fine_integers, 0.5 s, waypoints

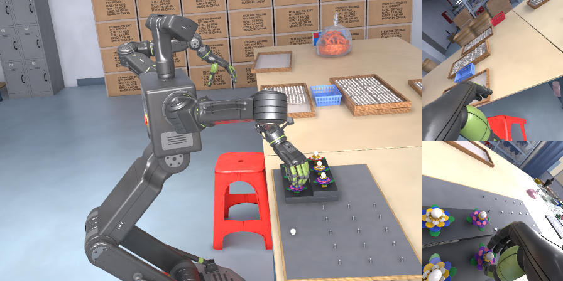R 381 -275 74, 0 0 -100, 52 -85 0, 24, tips 15 28 124, 21 67 126, 4 66 125, -13 67 121, -28 68 109. L 314 456 253, 0 0 -100, -100 0 0, 96, tips 15 12 123, 21 -106 124, 4 -106 125, -13 -107 122, -28 -104 102. Base. Camera -153 -1725 815, 17 92 -35, 97 -21 -9
38116,-27525,7401,30222,8554,17,2370,1473,2755,12411,2146,6658,12555,426,6592,12495,-1255,6681,12149,-2796,6835,10936,31399,45640,25345,22205,-22204,17,9600,1501,1197,12309,2112,-10564,12424,398,-10618,12530,-1257,-10691,12154,-2817,-10436,10223,0,0,0

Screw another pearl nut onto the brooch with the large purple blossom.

38056,-27582,7374,30184,8494,-45,1096,1585,3251,12416,2147,5856,12515,429,6219,12502,-1257,5831,12155,-2708,6066,10940,31399,45593,25367,22210,-22208,6,9600,1500,1197,12309,2112,-10564,12424,398,-10618,12530,-1257,-10691,12154,-2817,-10435,10223,-9,-9,0
